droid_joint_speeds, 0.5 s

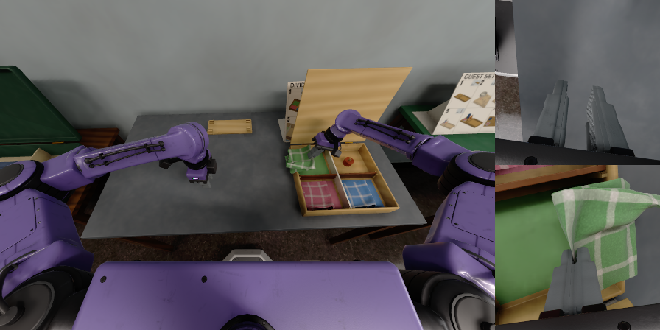R joints 93 52 64 77 -42 -73 32, 564 -293 97, -1 32 -95, -5 95 32, 2. L joints 80 52 98 128 -57 -115 21, 380 139 202, 0 0 -100, 100 -5 0, 22. Torso joints 807. Base. Head 0 57. Camera 120 0 709, 54 0 -84, 0 -100 0

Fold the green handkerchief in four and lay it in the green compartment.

[-0.18, -0.03, 0.01, -0.26, 0.10, 0.05, -0.30, 1.00, 0.00, 0.00, 0.00, 0.00, 0.00, 0.00, 0.00, 0.76, 0.000, 0.000, 0.000, 0.000, 0.00, 0.00]
